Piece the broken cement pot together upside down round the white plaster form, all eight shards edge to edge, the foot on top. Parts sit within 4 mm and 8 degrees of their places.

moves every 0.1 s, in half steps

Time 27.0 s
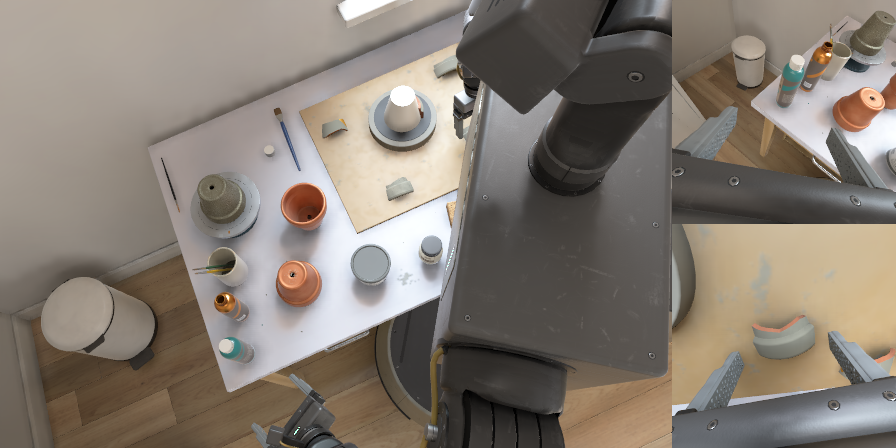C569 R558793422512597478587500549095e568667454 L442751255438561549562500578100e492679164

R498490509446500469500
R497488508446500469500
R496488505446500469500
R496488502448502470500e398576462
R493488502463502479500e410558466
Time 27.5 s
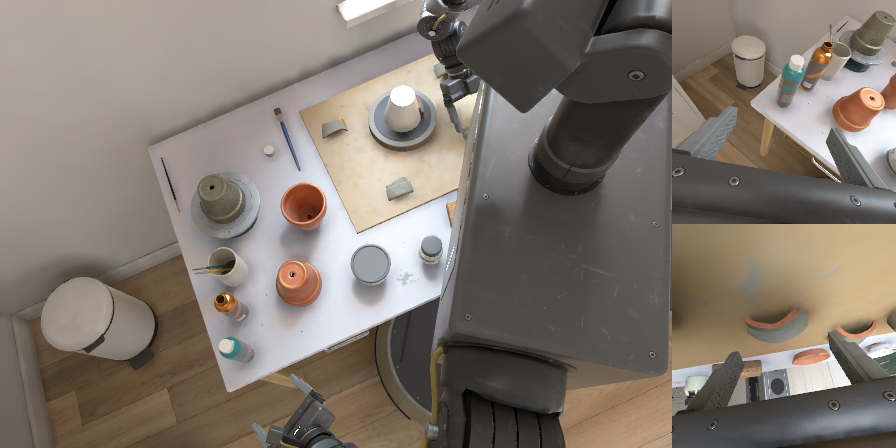C569 R558790424534571438588500548095e552680450 L442750255438561549562500578100e492679164

R489494504
hold
R501500498
hold
R502506497
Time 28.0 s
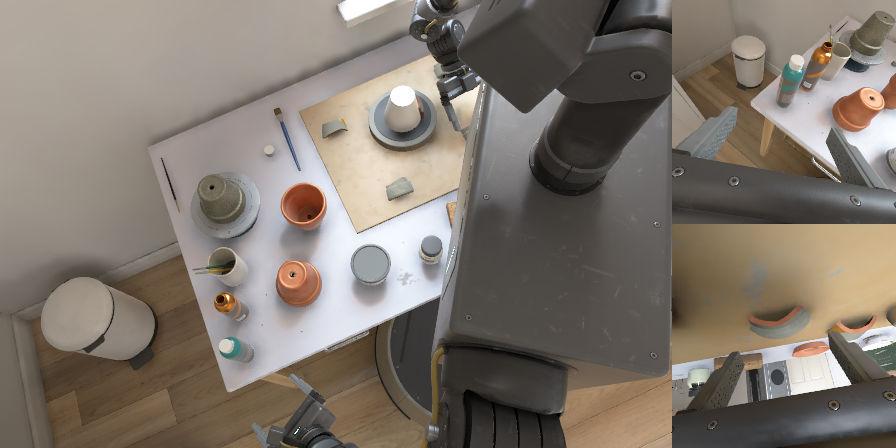C569 R557789424535568436588500548095e546683448 L442751255438561549562500578100e492678164

R507528485
R511542476502500501500
R510536480
R504520495
R500512500
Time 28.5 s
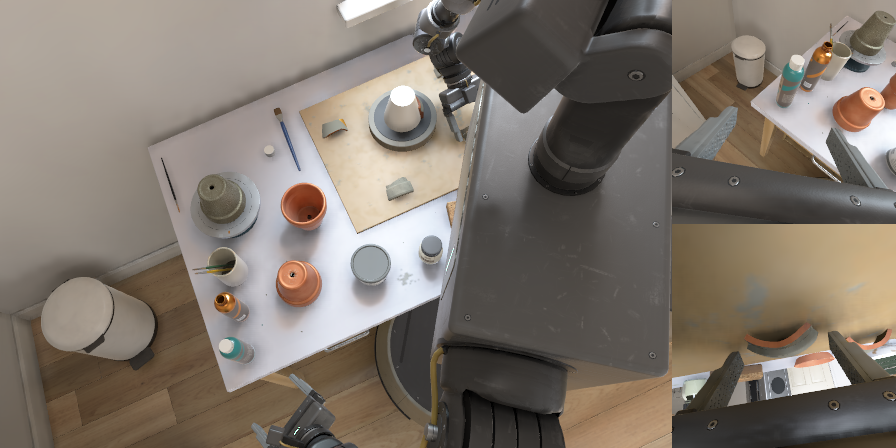C569 R558797421535569436588500548095e545689444 L442751255438561549562500578100e492678164

R500508500
hold
hold
R500500500500500500460
R500500500500500500460
R500500500500500500460
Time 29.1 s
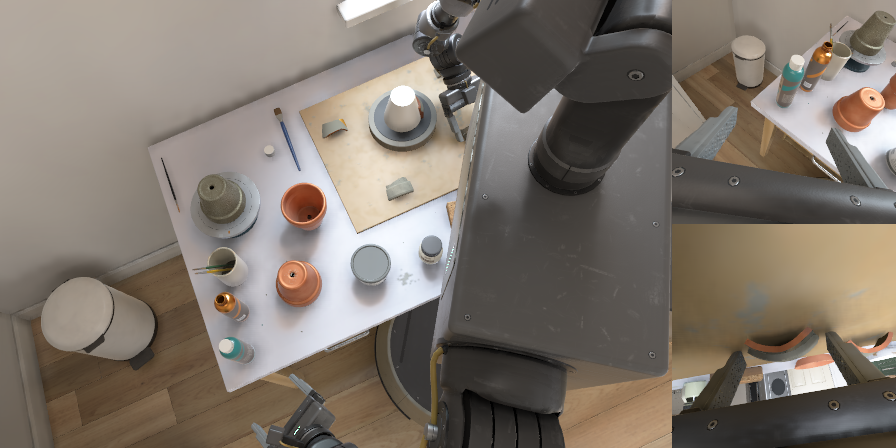C569 R558798421535569436588500548082e545690443 L442751255438561549562500578100e492678164

R500500500500500500460
R500500500500500500490
R500500500500500500490
R500500500500500500490
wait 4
R500472497500502500500
R497446490504504501500
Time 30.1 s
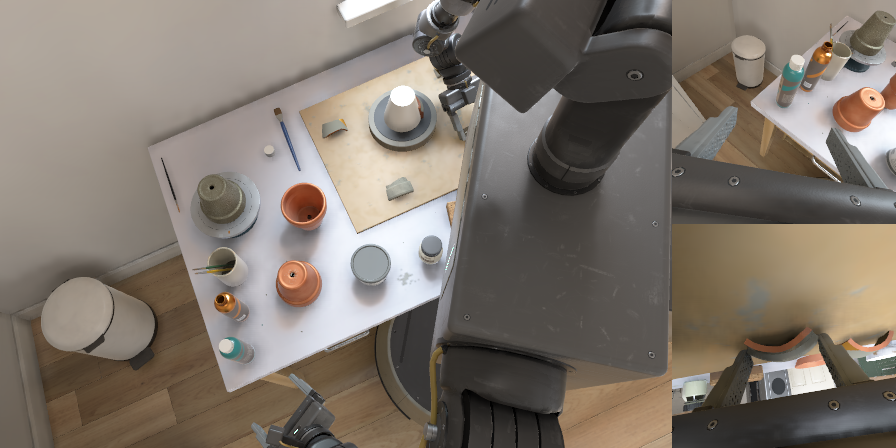C569 R558796420535569436588500548073e546688444 L442751255438561549562500578100e492679164

R486440469514512505500
R470450444524522511500
R451464429532530514500
R436474426538536516500
R422482427542540514500
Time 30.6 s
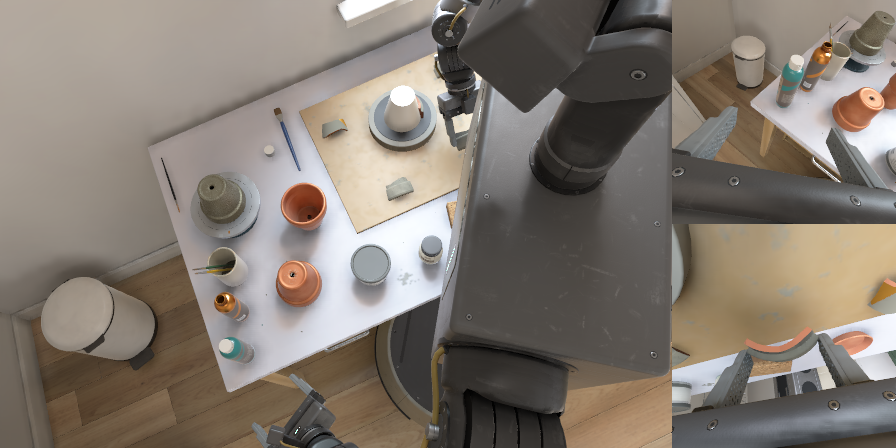C569 R549785407517584449595499530073e563670454 L442751255438561549562500578100e492678164

R414488439544542511500
R408492452545540507500
R404496467546540503500
R404498484546540500500
R404500497546540495500
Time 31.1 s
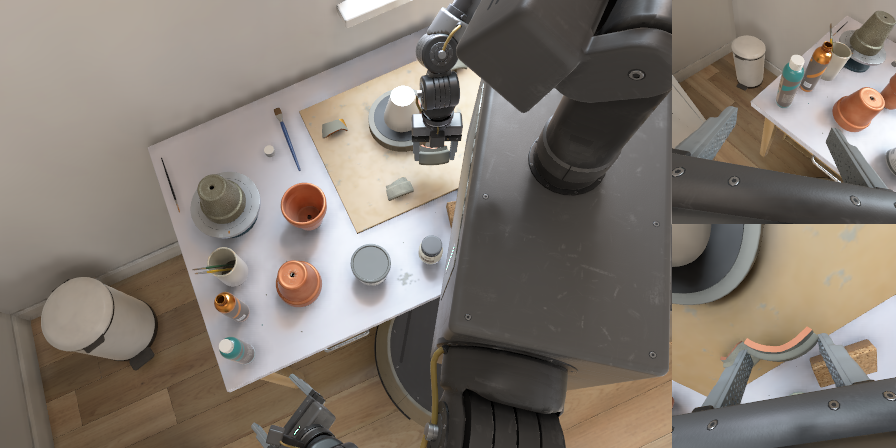C569 R526782396500599484600499492073e558679450 L442751255438561549562500578100e492678164

R407502512547538491500
R411504527547538488500e364570438
R424504540544536486500e348542441
R439502544541532483500e337504450
R451502551540532480500e325470452
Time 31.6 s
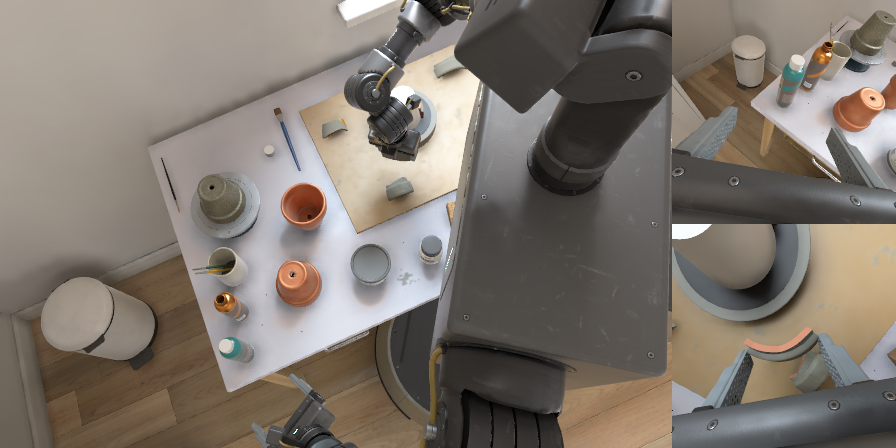C569 R505783402510597521592499460073e525692437 L442751255438561549562500578100e492679164

R458502564541536479500e330454445
R472502576541538479500e369462444
R489504577539534482500e417480451
R509510567529524489500e457492467
R524514554515512494500e486492492
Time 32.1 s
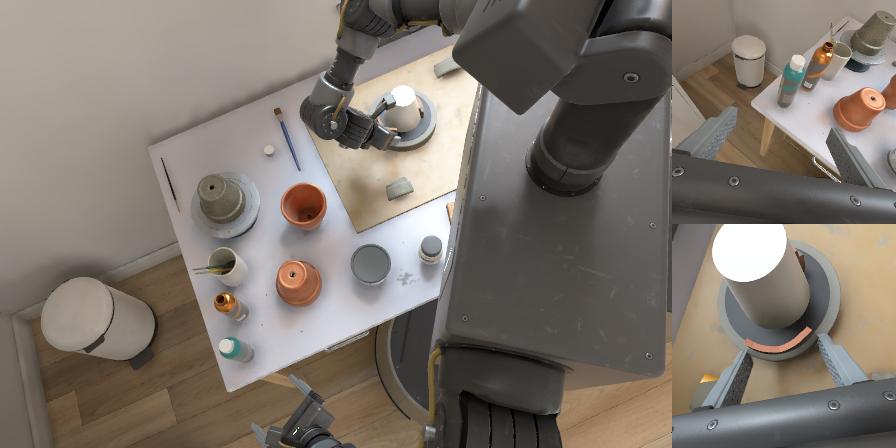C569 R499785419533583544576504435073e496685425 L442751255438561549562500578100e492678164

R524514534e498492506
R513506515
hold
hold
hold
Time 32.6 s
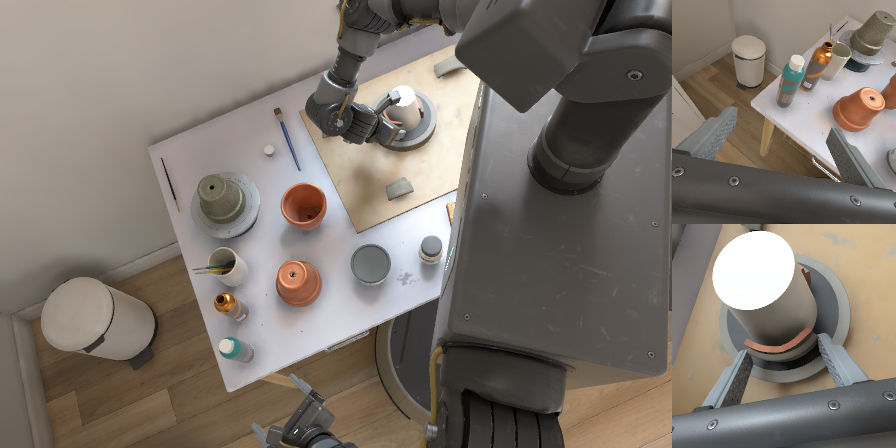C569 R502787423535582545575505434073e496684426 L442751255438561549562500578100e492679164

R505504506
R510508510e500496503
R510508510e497494500
R504508505e494496498
Re496498499
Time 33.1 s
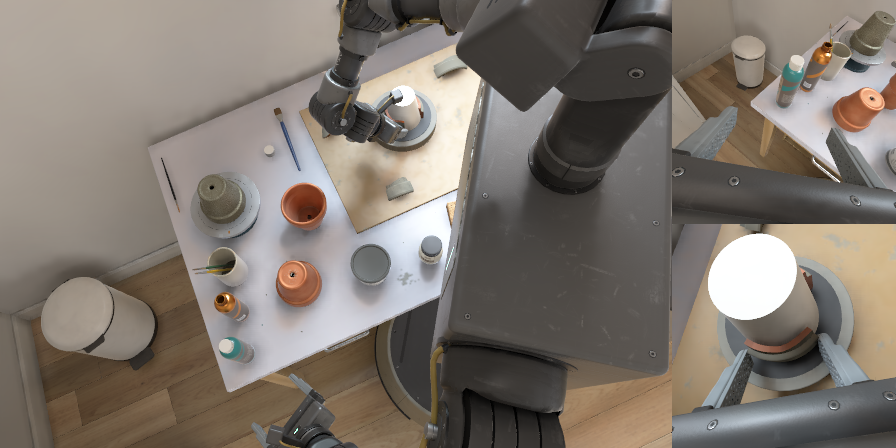C569 R504788425534582545575505434073e496683426 L442751255438561549562500578100e492678164

R502502501
hold
hold
R502502501500500500512
hold
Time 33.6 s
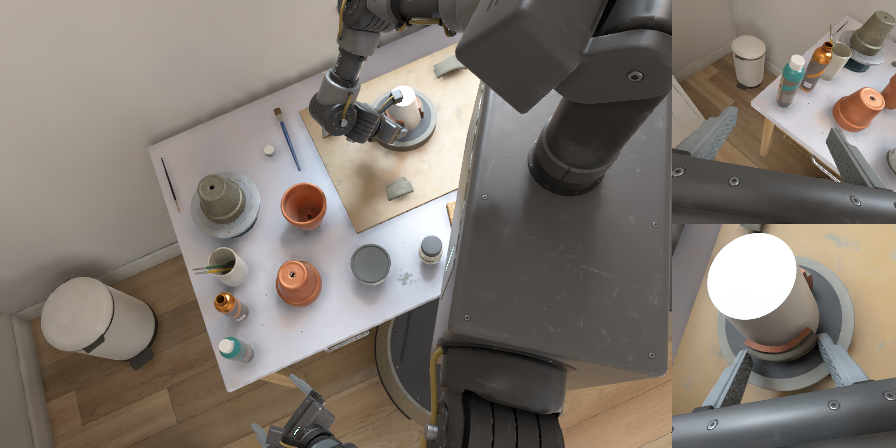C569 R504788425534582546575505434073e495683426 L442751255438561549562500578100e492679164

hold
hold
hold
hold
R495498494
R485494483
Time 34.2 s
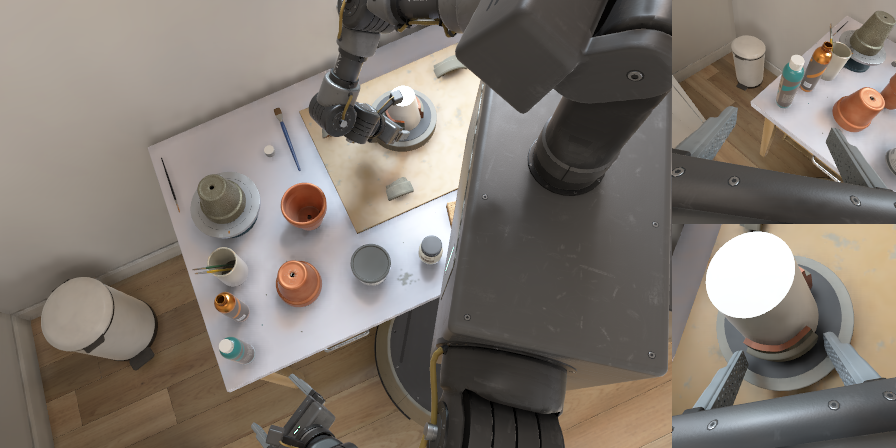C569 R503788424534582546575505434085e495683425 L442751255438561549562500578100e492679164

R474488472
R468484463e462488471
R474486468e462484471
R485492483
hold
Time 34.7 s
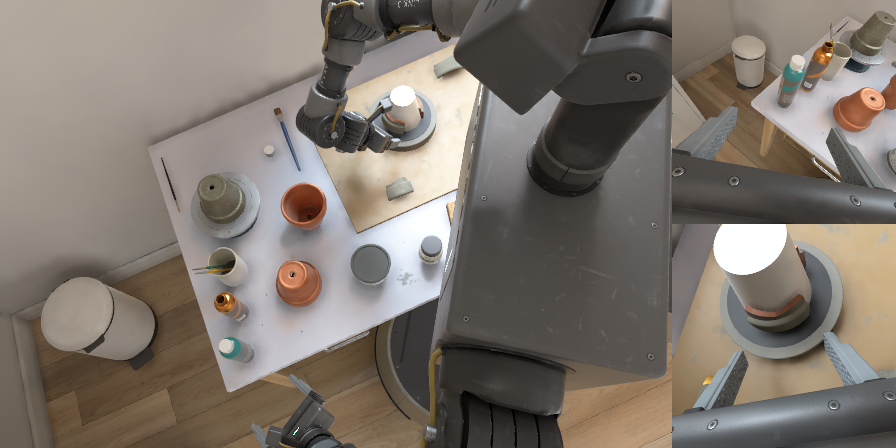C569 R497785418534582546575505434085e488681420 L442751254438561549562500578100e492678164

hold
hold
hold
hold
R489496469484482505504
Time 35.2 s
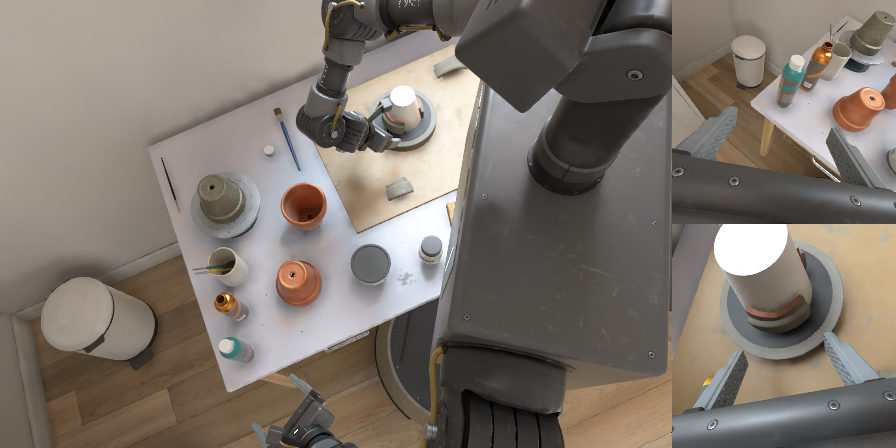C569 R497785417534583545576504435085e488681420 L442751255438561549562500578100e492678164

R481492440470462510500
R482492428465454513500
R492494428463454515500
R500496432463454515500
R507498435463454512500
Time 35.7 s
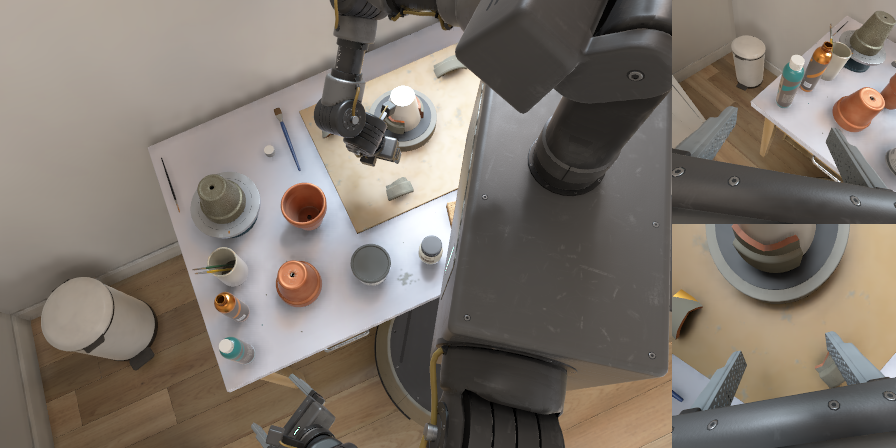C569 R495784399508597525596499471089e492676428 L442751255438561549562500578100e492678164

R516502439463454509500e539486545
R525502441461452505500e549490548
R530506448460452502500e571502552
R537512455460454500500
R544524463460454497500
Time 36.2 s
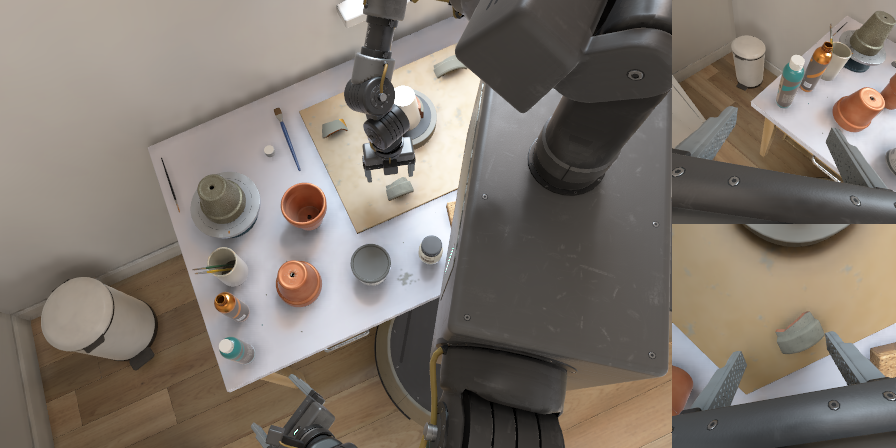C569 R502786385502600493599499513089e506676439 L442751255438561549562500578100e492678164

R543530470462456496500
R527524481475472496500
hold
R501502498497498500500
hold
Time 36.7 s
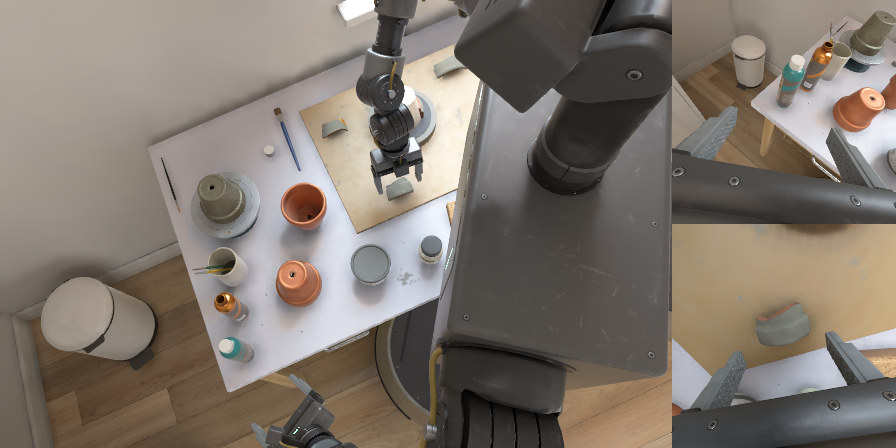C569 R507789382506598479595500530089e511677441 L442751255438561549562500578100e492678164

hold
hold
hold
R501530496
R502556491503500500500
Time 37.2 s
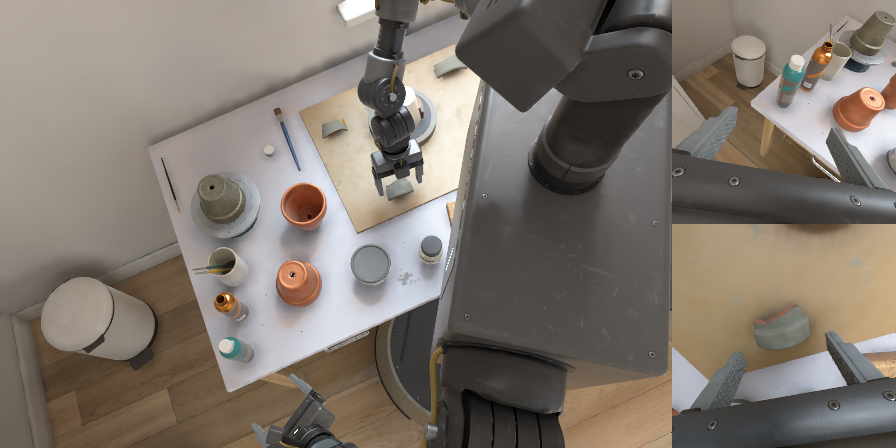C569 R507794381507598479595500530089e511679440 L442751255438561549562500578100e492678164

R502548494
R501524498
R500512500
R500508500
R500504500
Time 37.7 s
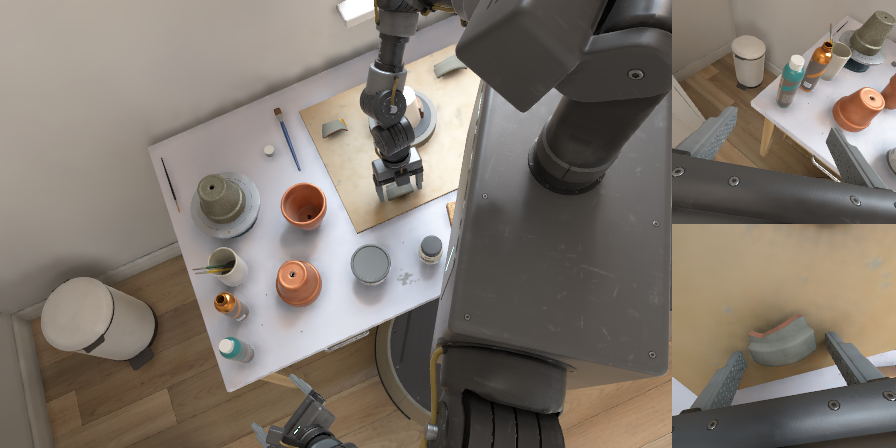C569 R507799381507598480595500530089e511684436 L442751255438561549562500578100e492678164

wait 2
R500500500500500500460
R500500500500500500460
R500500500500500500460
R500500500500500500460
R500500500500500500490
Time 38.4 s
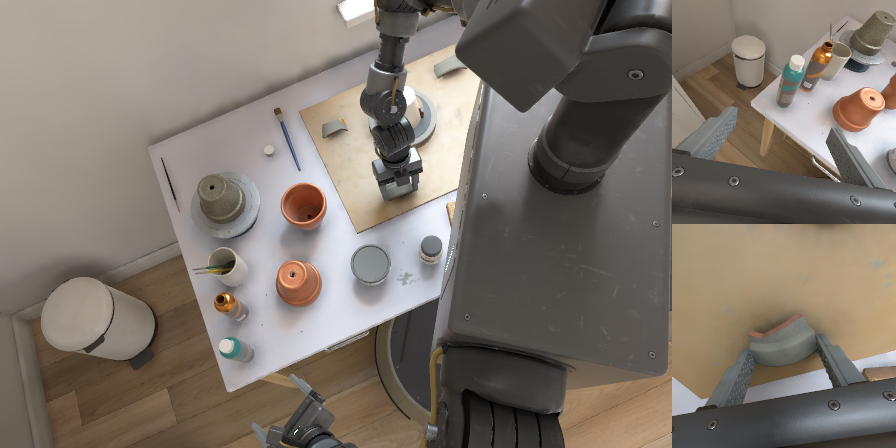C569 R507799381506598480595500530069e511684436 L442751255438561549562500578100e492678164

R500500500500500500490
R500500500500500500490
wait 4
R500470497499498502500
R495442486496498502500e493466522
R483432457488494509500e489468517
R473442424481490515500
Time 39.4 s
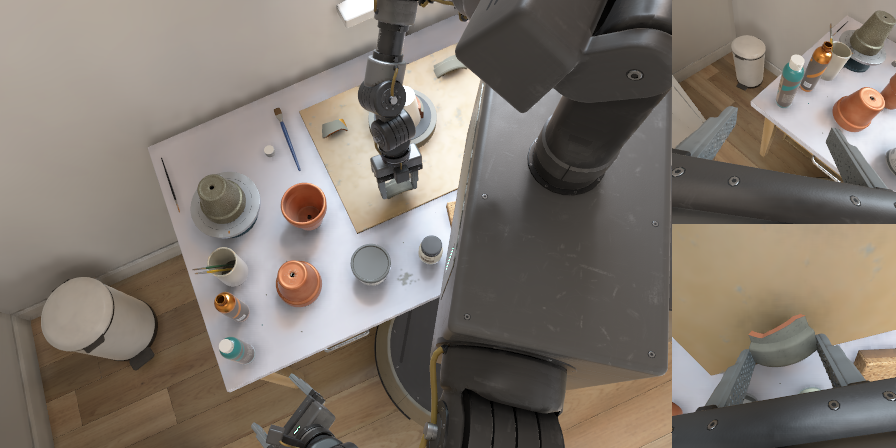C569 R506790377504597476595504532069e510679440 L442751255438561549562500578100e492679164

R464448402475490519500
R460454394473490522500
R456462393472488526500
R452466392471490531500e497528478
R445472395473492535500
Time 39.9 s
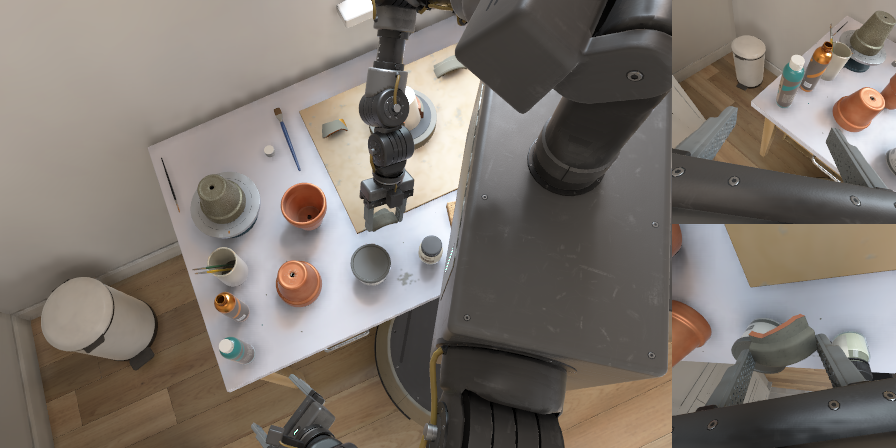C569 R495779350487588454587532537069e509683436 L442751255438561549562500578100e492678164

R438474397474494541500
R426478403476498547500
R419480415479504554500
R412484440487512560500e532568449
R411488472495518562500
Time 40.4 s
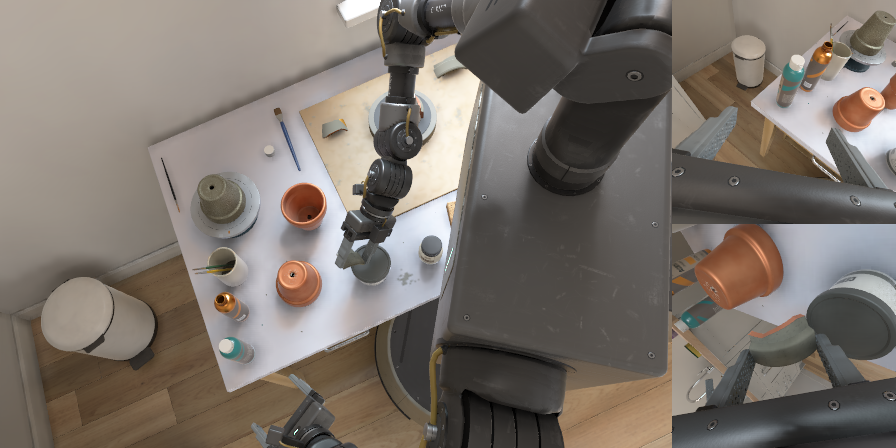C569 R475773327454565440564571528069e513698425 L442751255438561549562500578100e492678164

R420492512508526559500
R435496546519532555500
R456502580530538546500
R475504605538540536500
R501508620543540526500e556530480
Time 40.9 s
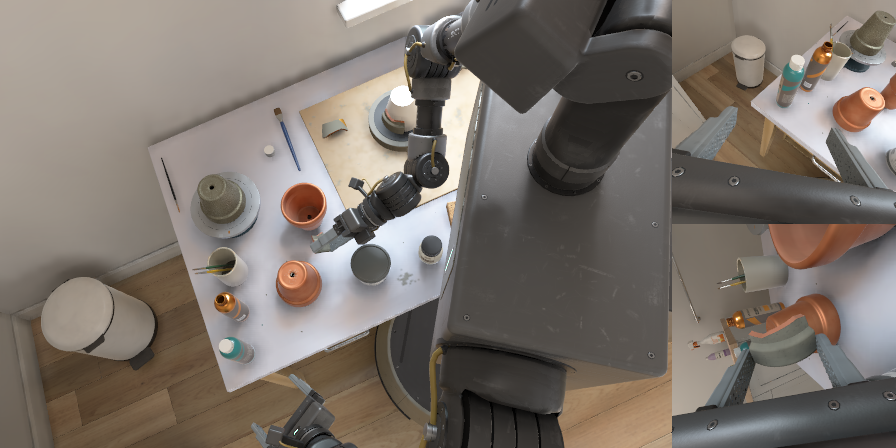C569 R460772340417545468536588531069e526710416 L442751255438561549562500578100e492678164

R519510626547538518500e557524485
R537510622547534511500e578524487
R551510617545532504500e600522488
R563512612544530499500e607518486
R570514609543528493500e606514483
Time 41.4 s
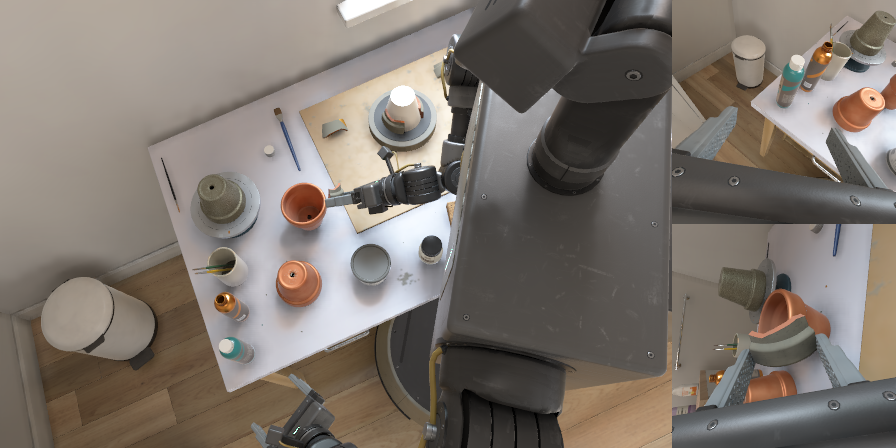C569 R468774367410543507540576551069e547715413 L442751255438561549562500578100e492678164

R576512604543524490500e606508480
R581512598541522489500e602502475
R586514591541522486500e599500470
R591516588538522484500e594498466
R595518583537520481500e590494461
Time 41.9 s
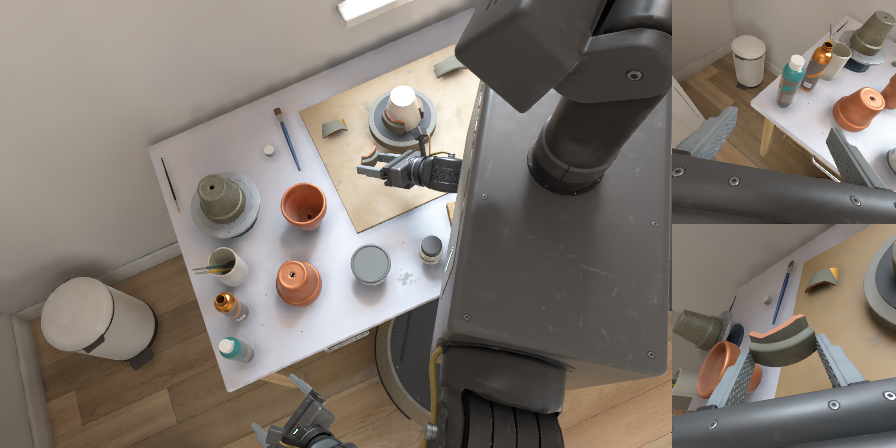C569 R490778394420543543560547565069e572716407 L442751255438561549562500578100e492679164

R596520579536518480500e584492456
R600524574535516477500e579492450
R600526570535516477500e571492444
R594526565531516479500e559494439
R582526563529514479500e544496443
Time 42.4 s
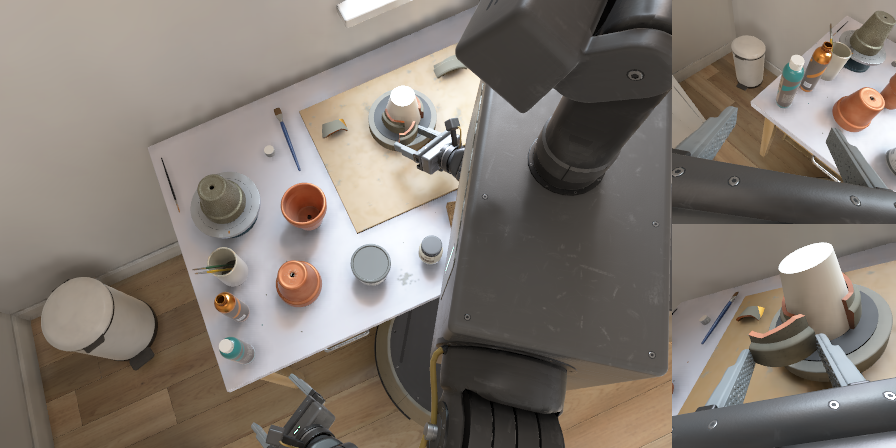C569 R515784413436540566575514564069e591714394 L442751255438561549562500578100e492678164

R545526557519510485500e520502457
R506526545e498508476
R491518525
R495506509
hold
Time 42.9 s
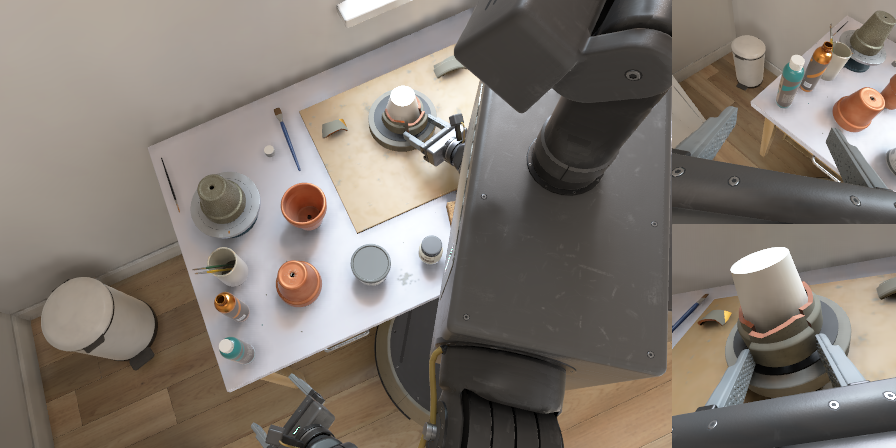C569 R519789423442538572579503562069e593715389 L442751255438561549562500578100e492679164

hold
hold
R498504503
R495508506
R494508505
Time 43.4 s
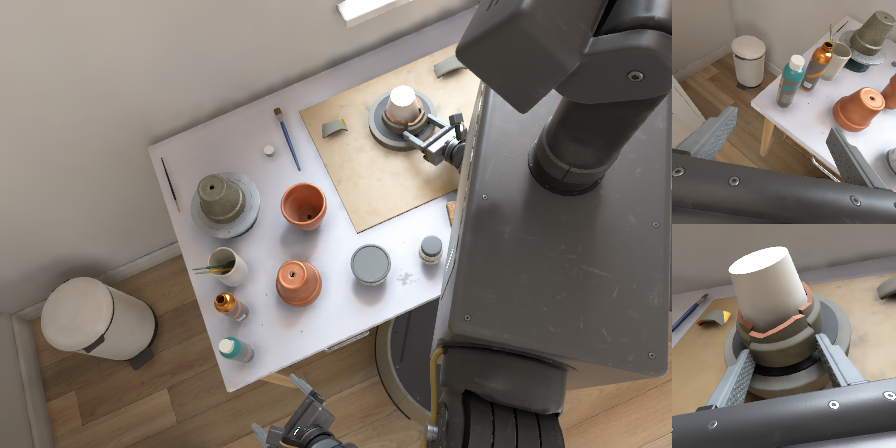C569 R519789423442538572579503562069e592715389 L442751255438561549562500578100e492679164

R498506503501500498500
R499504502
hold
hold
hold
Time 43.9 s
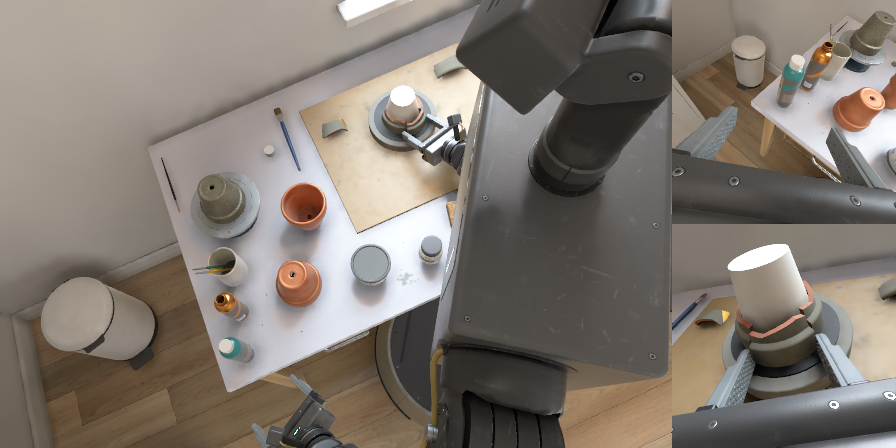C569 R519790423442537573579503562069e591716388 L442751255438561549562500578100e492679164

R499502502500500500510
R500502500500500500508
hold
hold
hold
hold
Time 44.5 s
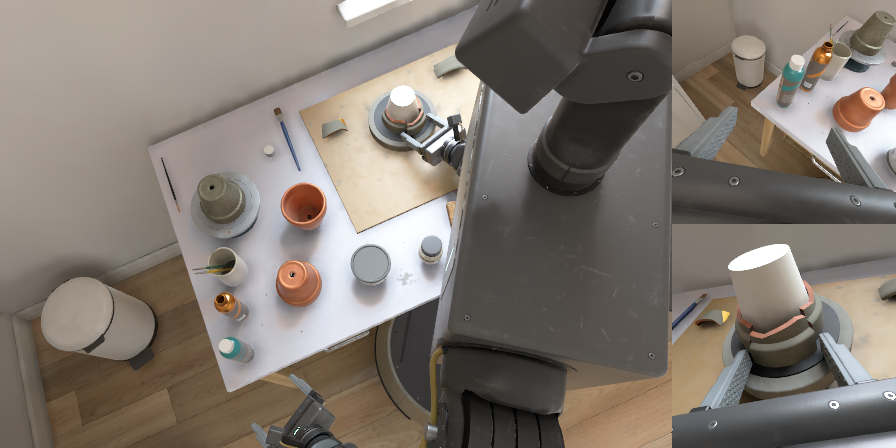C569 R519790423442537573579502561077e591716388 L442751255438561549562500578100e492679164

R506500495
R515498484
R516496482
R509496489
hold
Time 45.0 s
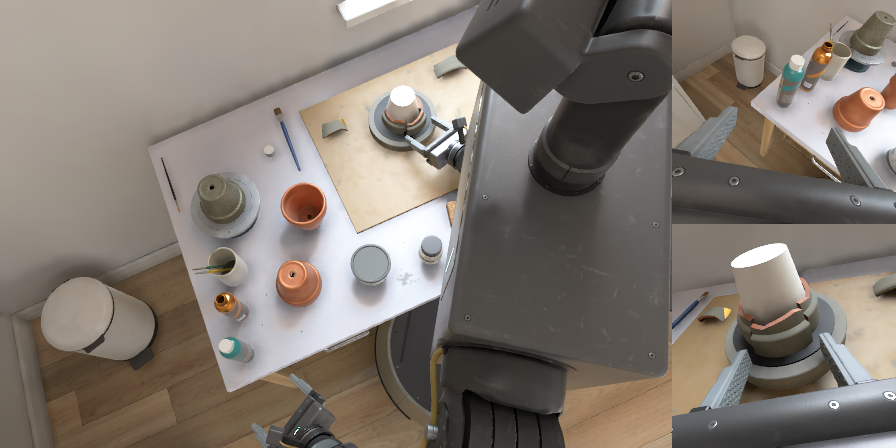C569 R521789421442537573579502562077e593715387 L442751255438561549562500578100e492679164

hold
hold
R500500500500500500474
hold
hold
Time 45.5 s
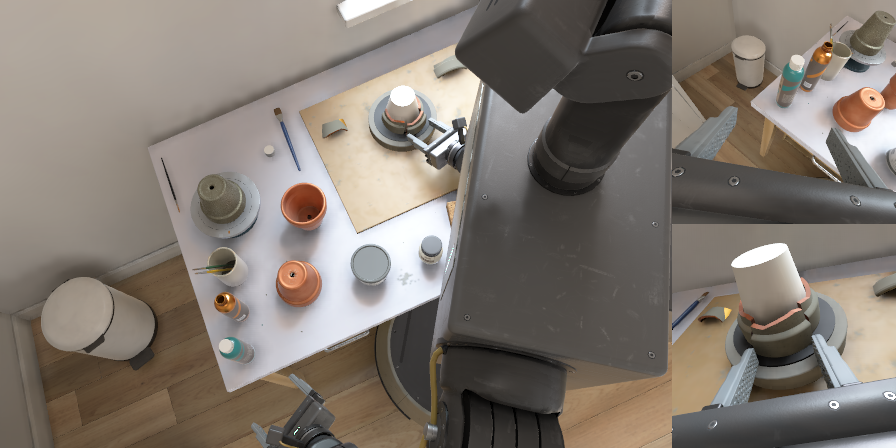C569 R521789421442537573579502562054e593715387 L442751255438561549562500578100e492679164

hold
hold
hold
R499500502
R496500505
R494500508
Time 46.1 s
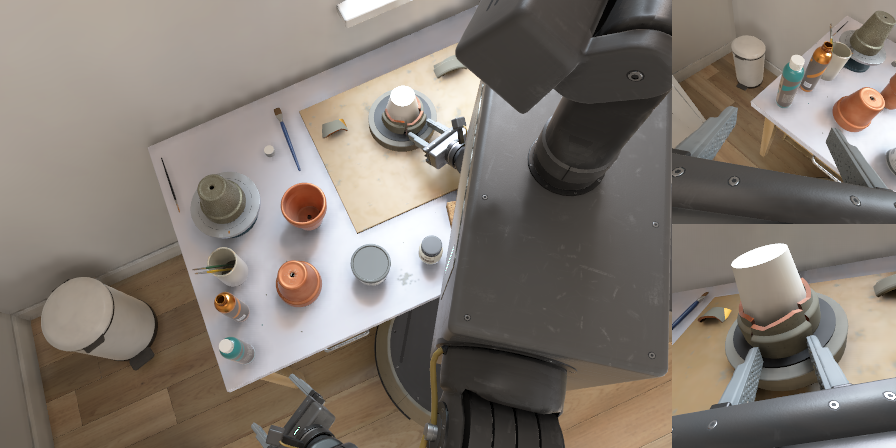C569 R521789421442537573579502562051e593715387 L442751255438561549562500578100e492679164

R493500510
R493500510
R494500508
R497500508
hold
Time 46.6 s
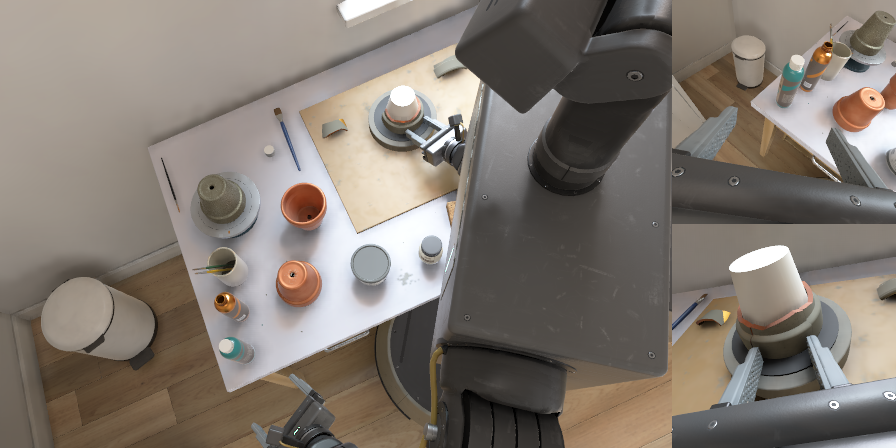C569 R519789423442537573579502562051e592715388 L442751255438561549562500578100e492679164

R504498495
R513496483
R524494473
R528490466
R521490473e521492479
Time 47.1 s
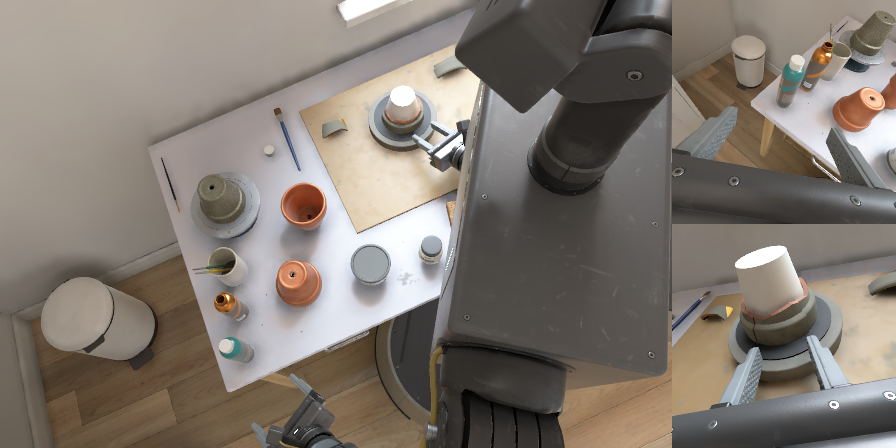C569 R524788417442538572579502562051e595714386 L442751255438561549562500578100e492679164

R511494486
hold
hold
hold
R543494503487512487540
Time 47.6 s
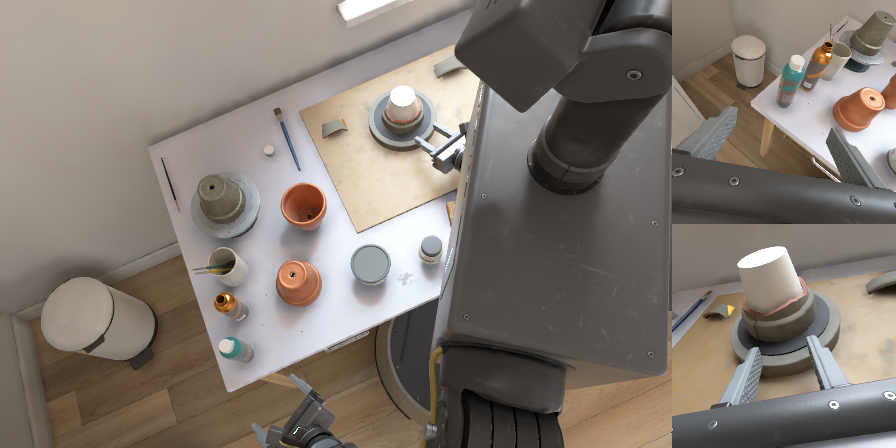C569 R524787416442537573579502562051e597714384 L442751255438561549562500578100e492678164

R588488507474522475540e571450519
R605486525467524474540
R596490546466522479540
R579496568466520482531
R563498582468516483500
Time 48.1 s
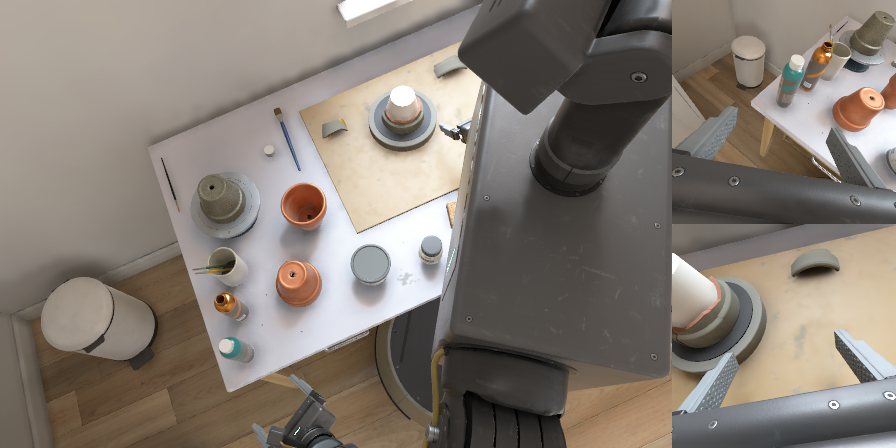C569 R549785427468569566590500543110e613698397 L442751255438561549562500578100e492678164

R545500590469514484500
R531502594470512487500
R514504597469510488500
R502504600470508487500
R486506597471506488500
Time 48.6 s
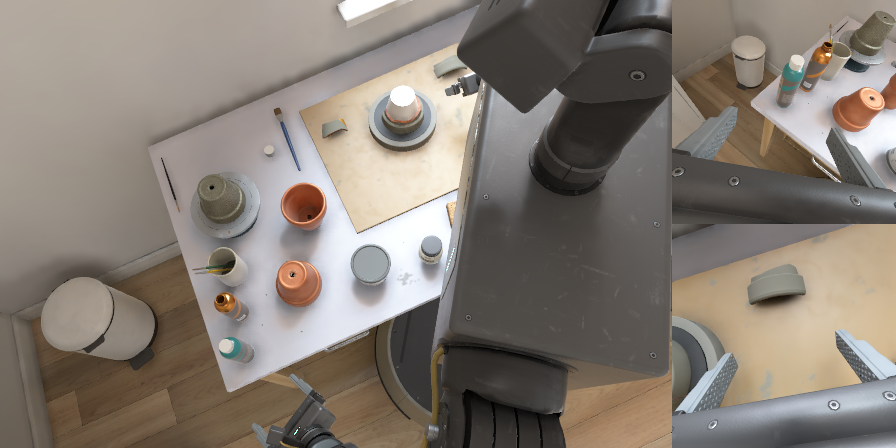C569 R554786452482586547594500535110e608676430 L442751255438561549562500578100e492678164

R474510593471504488500
R462518589470504490500
R459520580473504489500
R472512549482502494500
hold
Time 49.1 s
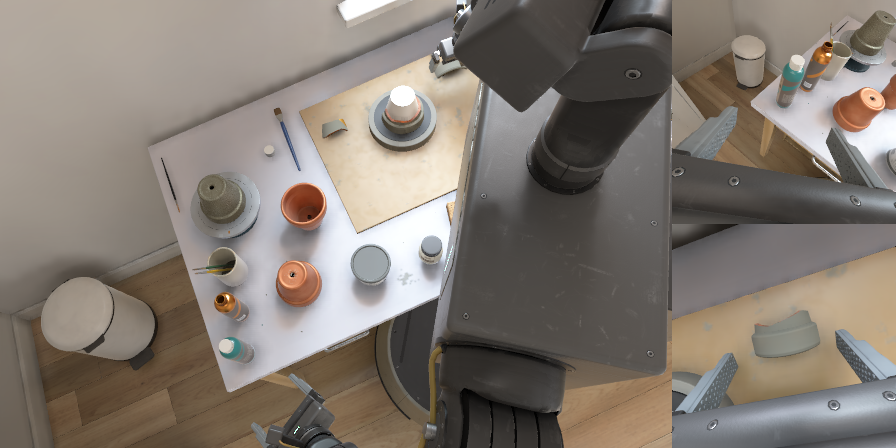C569 R546789471490595530595500533110e592672443 L442751255438561549562500578100e492678164

hold
hold
hold
R498530506500502500500
R496556512
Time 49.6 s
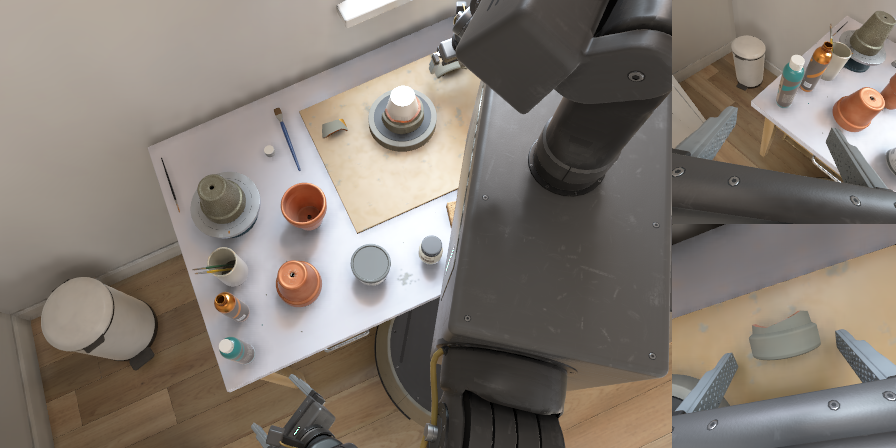C569 R546793471490595530595500532110e592674443 L442751255438561549562500578100e492678164

R497550508
R499526502
R500512500
R500508497
hold
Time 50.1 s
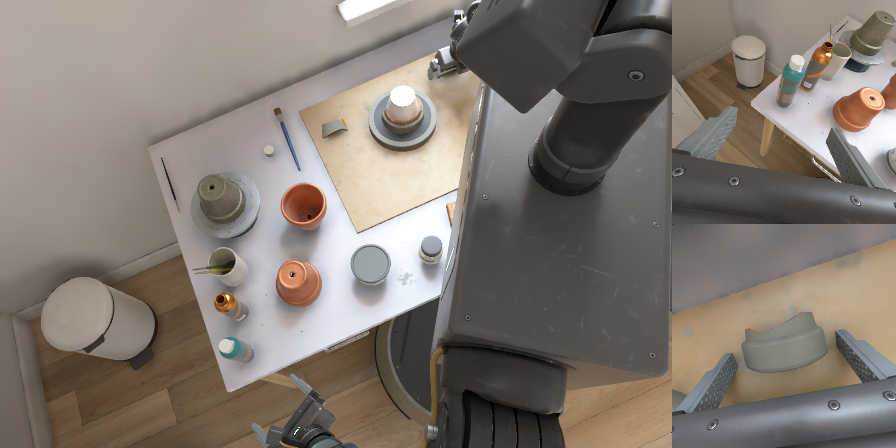C569 R546799472490595530595500532110e589682439 L442751255438561549562500578100e492678164

hold
R502500501500500500460
R502500501500500500460
R500500500500500500460
R500500500500500500460
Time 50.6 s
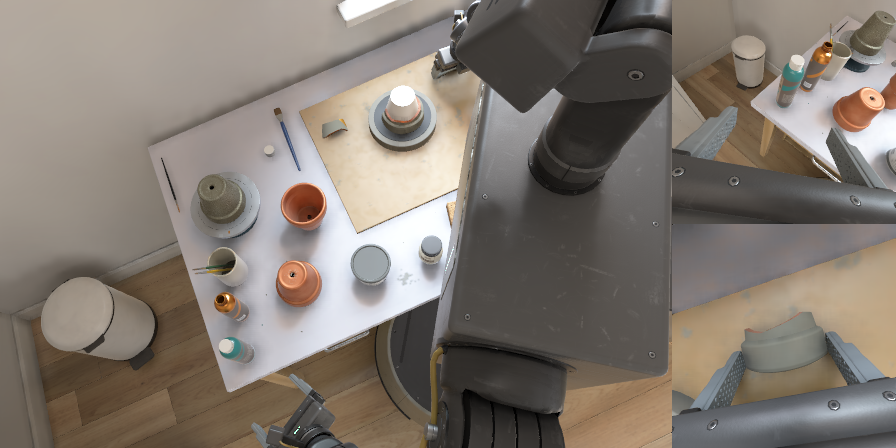C569 R546799472490595530595500532089e589682439 L442751255438561549562500578100e492678164

R500500500500500500490
R500500500500500500490
R500500500500500500490
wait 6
R503496487
R505494471
R506492462
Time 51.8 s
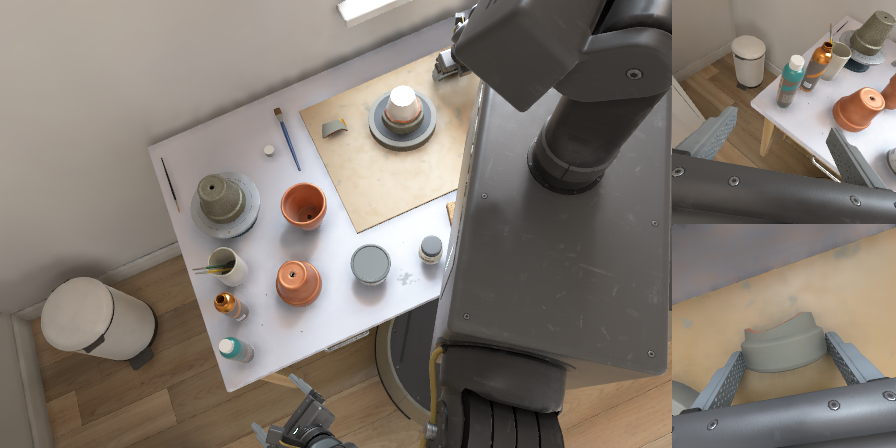C569 R546798468490595530595500532089e591681439 L442751255438561549562500578100e492678164

R509494456
R511496446
R513498434e529502482
R514500430e530506478
R514500430
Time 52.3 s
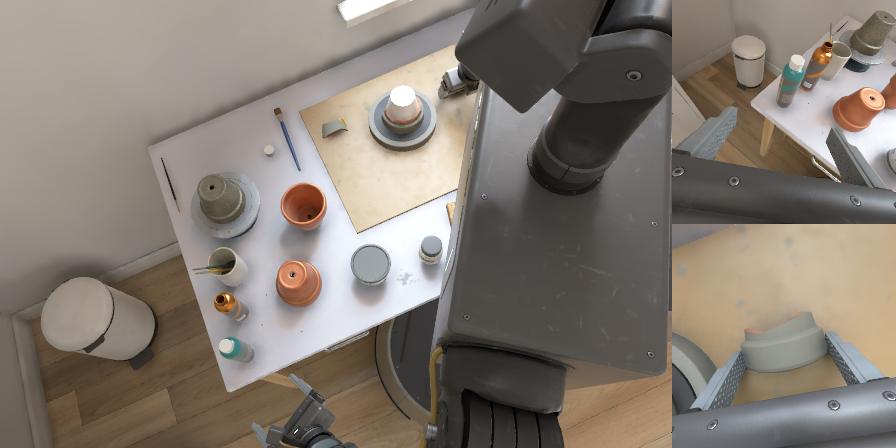C569 R549798454490595529595500532089e597681436 L442751255438561549562500578100e492679164

R513500427
R513500427
R514500430
R514500430
R513500427
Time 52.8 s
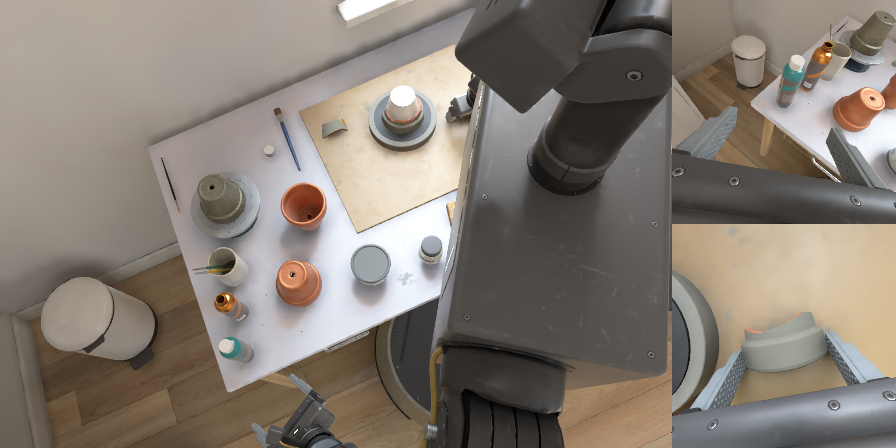C569 R553798434490595530595500532089e603683429 L442751255438561549562500578100e492679164

R514500430
R515500428
R514500430
R512500431
R512500431
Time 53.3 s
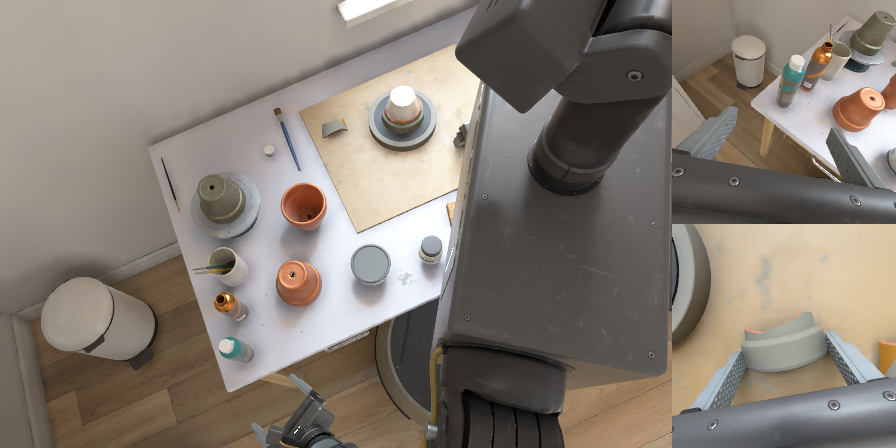C569 R556797415490595529595500532089e608687421 L442751255438561549562500578100e492679164

R510502447
R506504462
R504506475
R504506478
R503504480
